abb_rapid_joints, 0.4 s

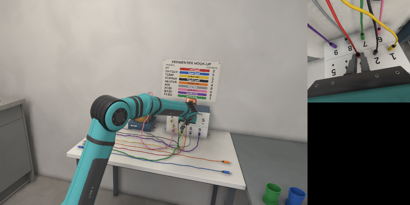R joints 25 18 89 42 38 -54, 922 -294 125, 73 12 -67, -10 99 7, 12. Camera -336 -468 652, 91 30 -30, 33 -94 4
MoveAbsJ [24.7,17.9,88.6,42.1,38.4,-53.9], vmax, fine, tool0;
g_MoveTo 11.6;

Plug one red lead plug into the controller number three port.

MoveAbsJ [24.2,19.5,86.5,41.5,38.9,-53.1], vmax, fine, tool0;
g_MoveTo 0.3;
